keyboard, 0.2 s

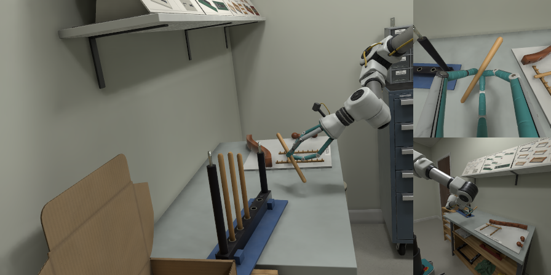R 234 436 1269, -77 57 27, 57 44 69, 7, tips 0 -18 199, 6 3 198, -4 3 198. Base. Camera 560, -4 25 97, 99 14 0

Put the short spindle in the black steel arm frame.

> a23 r12 s47 i8 q5 j6 x7 index 1 0 1
